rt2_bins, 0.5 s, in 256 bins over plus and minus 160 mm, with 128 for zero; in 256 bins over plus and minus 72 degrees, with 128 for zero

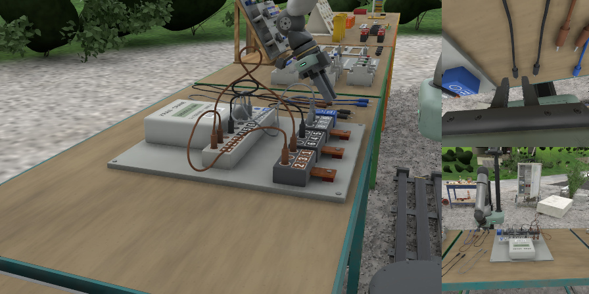R 363 74 857, -54 10 -84, -19 -98 0, 21. Base. Camera 195 1307 1170, 34 -87 -35, -93 -36 -1

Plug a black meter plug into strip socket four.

0 113 131 110 130 143 128 206 128 128 128
